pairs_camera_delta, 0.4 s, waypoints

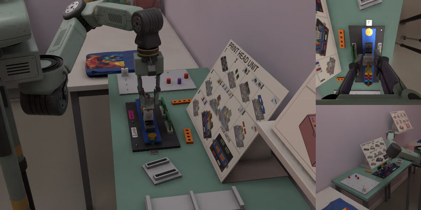R -26 -19 1121, 1 88 48, -99 9 -13, 29. Base. Camera 644, -1 -88 -47

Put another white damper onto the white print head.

position x=+0 y=+37 z=+14 rotation rx=-0.3 ry=+0.0 rz=-0.1 grip=-9 | base forward=+0 left=+0 turn_left=+0.0
